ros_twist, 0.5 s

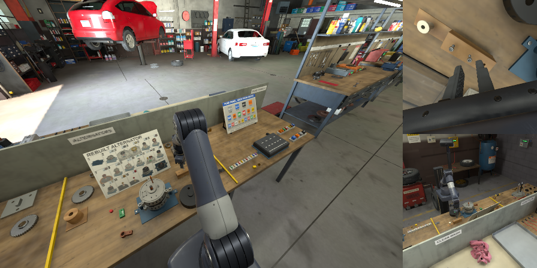R 566 -64 100, 0 -1 -100, -77 63 0, 23. Base. Camera 16 110 821, 67 -39 -63, -50 -87 0

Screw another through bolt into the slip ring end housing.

twist: {linear: {x: -0.006, y: -0.003, z: -0.025}, angular: {x: 0.00, y: 0.00, z: 0.00}}
gripper: {position: 0.023}
cmd_vel: {linear: {x: 0.000, y: 0.000}, angular: {z: 0.000}}
